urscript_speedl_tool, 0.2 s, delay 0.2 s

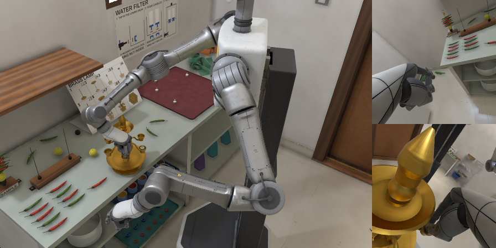R -247 1034 1162, 7 100 1, 96 -6 -26, 0, tips 17 41 135, 18 60 136, 7 47 73, -11 44 65. L -177 986 733, 0 100 0, 100 0 -3, 0, tips 27 -85 102, 31 -119 131, 6 -43 70, -11 -41 64. Base. Camera 1189, 1 60 80, 100 -2 0

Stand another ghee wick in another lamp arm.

speedl(in_tool([0.000, 0.000, 0.000, 0.00, 0.00, 0.00]), a=5) # right
rq_move(246) # right
set_thumb([0.000, -0.006, 0.000]) # right
set_index([0.000, 0.000, 0.000]) # right
set_middle([0.000, -0.005, 0.020]) # right
set_ring([0.000, -0.005, 0.025]) # right
speedl(in_tool([0.000, 0.000, 0.000, 0.00, 0.00, 0.00]), a=5) # left
rq_move(255) # left
set_thumb([0.000, 0.000, 0.000]) # left
set_index([0.000, 0.000, 0.000]) # left
set_middle([0.000, 0.000, 0.000]) # left
set_ring([0.000, 0.000, 0.000]) # left
set_base([0.000, 0.000, 0.00])
